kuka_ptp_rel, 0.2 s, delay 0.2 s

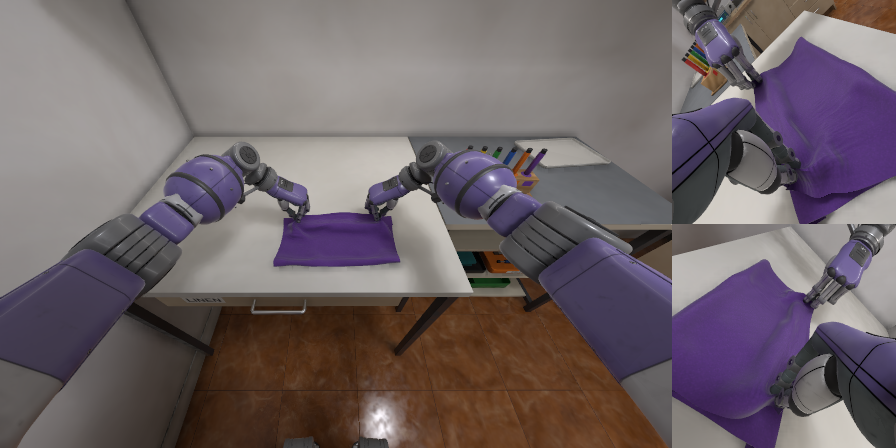R joints 87 23 -62 44 97 -69 -85, 617 -125 841, 12 0 -99, -1 100 0, 0, tips 12 43 124, 22 50 126, 1 52 126, -13 47 122. L joints 82 21 -51 47 87 -72 -82, 614 115 842, 12 -1 -99, 0 100 -1, 0, tips 16 -41 124, 25 -50 126, 6 -49 125, -10 -43 56. Torso joints 446. Base. Head 0 49. Camera 159 0 1328, 66 0 -75, 0 -100 0

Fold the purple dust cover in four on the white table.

R: PTP_REL {A1 0.25, A2 -1.10, A3 0.16, A4 -2.45, A5 0.11, A6 -0.25, A7 -1.49}
L: PTP_REL {A1 0.59, A2 -1.10, A3 0.12, A4 -2.88, A5 0.33, A6 -0.44, A7 -1.63}
